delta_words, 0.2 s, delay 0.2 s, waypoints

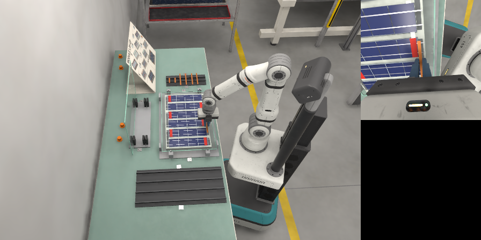R 151 1266 946, 0 100 0, 100 0 5, 7. Base. Camera 1322, 0 79 61, 100 0 0

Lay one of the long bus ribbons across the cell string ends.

R right 1 down 10 away 1 tipleft 1 close 2 B500500500
